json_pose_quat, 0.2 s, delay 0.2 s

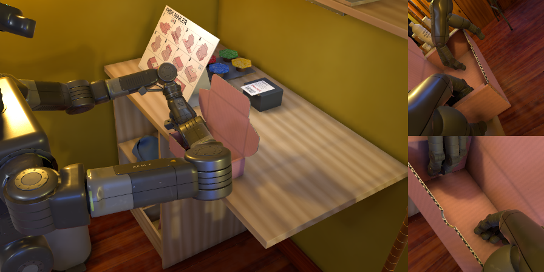R 520 -12 923, -14 -2 -99, 92 36 -14, 80, tips 15 -1 124, 21 94 126, 4 93 124, -13 95 122, -28 96 107. L 552 174 930, 0 -10 -100, 1 100 -10, 31, tips 15 -40 125, 21 -86 125, 4 -85 125, -12 -84 122, -27 -81 109. Base. Camera -66 -849 1797, 47 67 -58, 83 -55 4
{"right": {"position": [0.520, -0.012, 0.923], "rotation": [0.053, -0.565, -0.822, 0.049], "gripper": 0.080, "thumb": [0.015, -0.001, 0.124], "index": [0.021, 0.094, 0.126], "middle": [0.004, 0.093, 0.124], "ring": [-0.013, 0.095, 0.122], "little": [-0.028, 0.096, 0.107]}, "left": {"position": [0.552, 0.174, 0.930], "rotation": [0.002, 0.004, 0.999, -0.048], "gripper": 0.031, "thumb": [0.015, -0.040, 0.125], "index": [0.021, -0.086, 0.125], "middle": [0.004, -0.085, 0.125], "ring": [-0.012, -0.084, 0.122], "little": [-0.027, -0.081, 0.109]}, "base": [0.000, 0.000, 0.000]}

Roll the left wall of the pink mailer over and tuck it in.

{"right": {"position": [0.515, -0.014, 0.906], "rotation": [0.070, -0.564, -0.820, 0.071], "gripper": 0.088, "thumb": [0.015, 0.000, 0.124], "index": [0.021, 0.094, 0.125], "middle": [0.005, 0.109, 0.125], "ring": [-0.013, 0.096, 0.122], "little": [-0.028, 0.096, 0.106]}, "left": {"position": [0.553, 0.175, 0.928], "rotation": [0.000, 0.003, 0.999, -0.047], "gripper": 0.000, "thumb": [0.019, -0.071, 0.108], "index": [0.021, -0.067, 0.123], "middle": [0.004, -0.075, 0.123], "ring": [-0.012, -0.080, 0.122], "little": [-0.027, -0.080, 0.109]}}
